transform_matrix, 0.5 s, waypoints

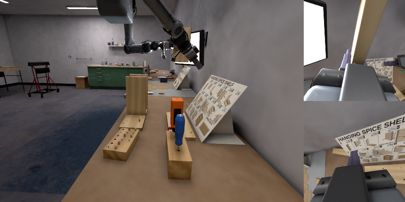R 513 -255 1183, 68 22 -70, 1 -96 -29, 0. L 463 40 1317, 93 -36 0, -36 -93 0, 22. Base. Camera 239 -1130 1227, 1 96 -28, 100 0 2
right matrix: 0.734 0.005 0.679 0.513 -0.193 -0.957 0.216 -0.255 0.651 -0.290 -0.701 1.183; gripper: 0.000
left matrix: 0.003 -0.359 0.933 0.463 -0.002 -0.933 -0.359 0.040 1.000 0.000 -0.003 1.317; gripper: 0.022
base: 0.000 0.000 0.000

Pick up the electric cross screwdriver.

right matrix: 0.734 0.006 0.679 0.513 -0.193 -0.957 0.217 -0.256 0.651 -0.290 -0.701 1.183
left matrix: 0.003 -0.351 0.937 0.463 -0.002 -0.937 -0.351 0.039 1.000 0.000 -0.003 1.318; gripper: 0.000
base: -0.074 -0.103 0.064
